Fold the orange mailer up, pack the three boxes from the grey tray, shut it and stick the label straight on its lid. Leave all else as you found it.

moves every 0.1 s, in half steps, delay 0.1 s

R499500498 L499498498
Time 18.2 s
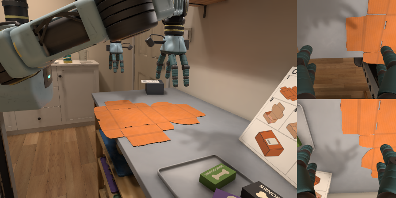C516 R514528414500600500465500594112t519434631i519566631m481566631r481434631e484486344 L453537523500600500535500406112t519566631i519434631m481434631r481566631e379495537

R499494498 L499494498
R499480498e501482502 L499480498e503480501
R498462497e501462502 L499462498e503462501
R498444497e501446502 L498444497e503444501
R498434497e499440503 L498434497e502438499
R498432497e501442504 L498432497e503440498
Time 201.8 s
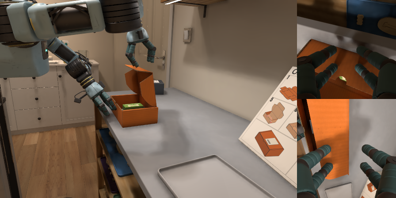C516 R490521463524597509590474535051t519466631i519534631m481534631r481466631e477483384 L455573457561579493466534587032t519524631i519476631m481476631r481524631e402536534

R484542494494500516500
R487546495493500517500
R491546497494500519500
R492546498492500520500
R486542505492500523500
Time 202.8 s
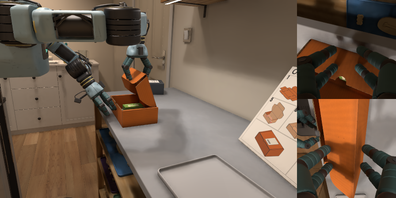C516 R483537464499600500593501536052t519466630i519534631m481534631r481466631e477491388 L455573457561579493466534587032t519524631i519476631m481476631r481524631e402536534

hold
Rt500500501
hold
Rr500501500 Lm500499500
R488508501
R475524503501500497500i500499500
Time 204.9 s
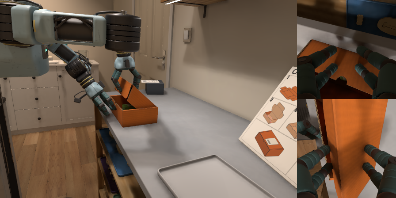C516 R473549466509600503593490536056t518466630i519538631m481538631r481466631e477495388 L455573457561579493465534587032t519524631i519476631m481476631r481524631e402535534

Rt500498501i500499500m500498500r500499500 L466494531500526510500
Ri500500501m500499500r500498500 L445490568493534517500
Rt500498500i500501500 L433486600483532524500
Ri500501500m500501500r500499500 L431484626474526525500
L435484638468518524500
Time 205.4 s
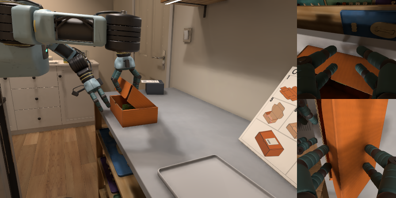C516 R473549466509600503593490536060t518463631i519539631m481539631r481464631e477495388 L445572471548584477478537590032t519524631i519476631m481475631r481525631e386525553

Ri500501500r500499500 L443482642466512524500
L458480643465508520500t500506500i500494500m500494500r500505500
R499500498 L501478635469506512500t500507500i500493500m500493500r500506500
Rr500501500 L552476624473504499500
Rt500501500i500498500m500498500r500502500 L594476610479502490500
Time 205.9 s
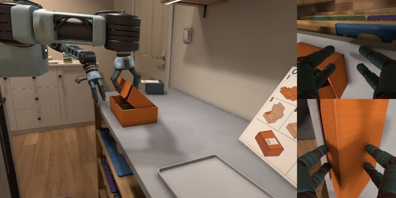C516 R473549466509600503593491536062t518462631i519540631m481540631r481462631e477495388 L438569496536583457479552583042t519530631i519471631m481471631r481529631e360507564

Rt500502500i500496500m500496500r500504500 L618476596485502486500
Rt500503500r500505500 L630478578489502484500r500501500
Rt500504500i500496500m500495500 L638480562490504482500e582526492
Rt500502500i500498500m500497500r500503500 L644484546489504484500e595530485
Rr500502500 L648488534491504484500
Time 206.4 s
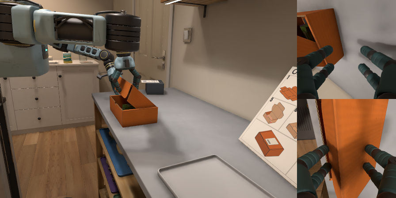C516 R473549466509600503593491536059t518464631i519539631m481539631r481464631e477495388 L463565514541574447486562577046t519531631i519469631m481469631r481531631e366507564

Ri500499500m500498500r500501500 L648492517493502486500
Rt500500499 L642498494494502487500
Rm500499500r500500499 L617512451496500491500
L588524410e588526448
Rt500500501i500499500 L554534392e568522455
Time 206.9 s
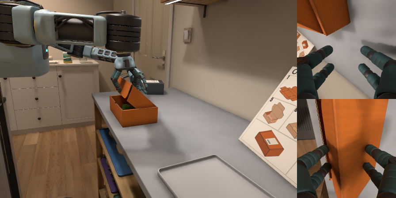C516 R473549466509600503593491536060t518463630i519539631m481539631r481463631e477495388 L491564513546567442494568573046t519531631i519469631m481469631r481531631e389515557

Rt500500501i500499500r500501500 L531536401501498497500e550518463
Ri500499500m500499500 L514526432
Ri500499500 L504516463
Ri499500500r500501500
hold
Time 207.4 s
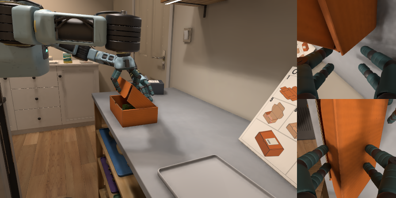C516 R473549466509600503593491536061t518462631i519539631m481539631r481463631e477495388 L497570499547566442494568573046t519531631i519469631m481469631r481531631e398518550

hold
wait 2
L487498495
R497504499502500499500 L477498492
R492516498504498492500 L477498492
R484530499507498483500 L484500494500502500500
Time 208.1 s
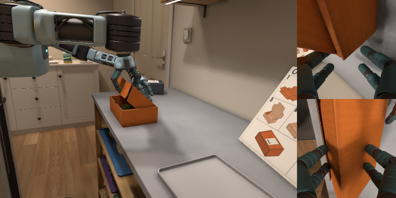C516 R473549466509600504593490536061t518462631i519540631m481539631r481463631e477495388 L495570498547566442494568573046t519531631i519469631m481469631r481531631e397518552

R482538498508498477500 L493500497
R483538497510500479500i500499500
R486532497507500483500t500502499i500498500r500503500 Li500499500
R489526498505500489500t500503499i500497500m500497500r500504500
R492520498502498499500t500504499i500496500r500505500 Li500498500
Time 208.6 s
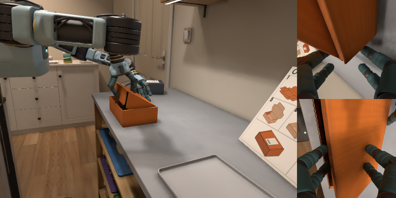C516 R470555466522597509590477536061t518462631i519539631m481539631r481462631e477497387 L494570497547566442494568573045t519531631i519470631m481469631r481531631e397518552

R494516499497498507500t500502500i500497500r500504500
R488512496496500512500i500498500m500498500r500502500
R481510494496500512500i500499500 L496496501
R473508489495500513500t500501500m500499500r500501500 L496474515
R468510488493500517500i500499500 L496448537t500494500i500505500m500506500r500494500
